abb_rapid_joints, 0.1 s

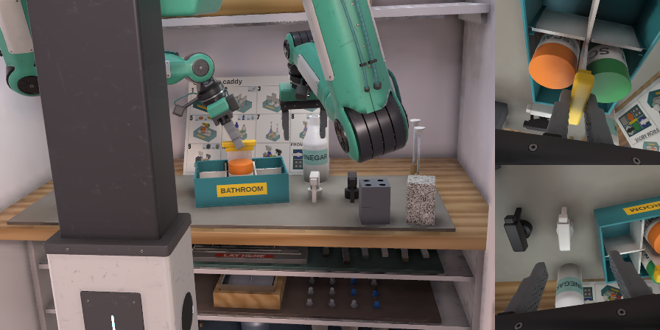R joints -4 17 -14 118 13 -94 11, 454 -230 982, 26 4 -97, -17 99 -1, 72. L joints 38 17 -72 89 47 -63 -16, 507 -64 948, 9 -42 -90, 98 20 1, 17. Torso joints 909. Base. Camera -858 -316 1287, 95 16 -28, 15 -99 -5
T_ROB_R: MoveAbsJ [-4.1,16.8,-14.1,117.8,12.8,-93.9,10.6], vmax, fine, tool0;
T_ROB_R: g_MoveTo 72.4;
T_ROB_L: MoveAbsJ [38.0,17.3,-71.7,89.3,47.2,-63.2,-15.7], vmax, fine, tool0;
T_ROB_L: g_MoveTo 16.8;
Set_torso [908.5];
Set_base [0.0,0.0,0.0];

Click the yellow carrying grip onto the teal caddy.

T_ROB_R: MoveAbsJ [-4.2,16.9,-14.1,117.9,12.8,-93.9,10.6], vmax, fine, tool0;
T_ROB_L: MoveAbsJ [36.3,17.6,-72.6,92.6,45.2,-64.2,-13.0], vmax, fine, tool0;
T_ROB_L: g_MoveTo 0.3;
Set_base [0.1,0.0,0.0];
